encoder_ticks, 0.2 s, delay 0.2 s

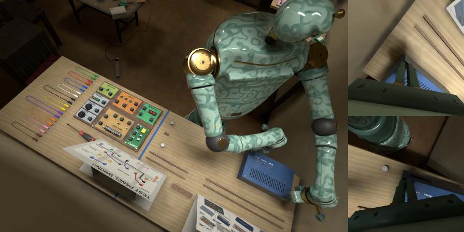R joints 61 -6 -95 85 89 -103 130, 314 106 89, 0 1 -100, 8 100 1, 7. L joints 61 18 -61 52 85 -100 -130, 573 205 90, 0 0 -100, -14 -99 0, 8. Torso joints 396. Base. Camera 503 -465 1034, -42 16 -89, 17 98 10
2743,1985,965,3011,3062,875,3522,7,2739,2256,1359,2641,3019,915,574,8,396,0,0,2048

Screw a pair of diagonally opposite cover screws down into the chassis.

2743,1986,965,3011,3061,876,3525,0,2741,2253,1359,2634,3018,917,568,0,396,0,0,2048
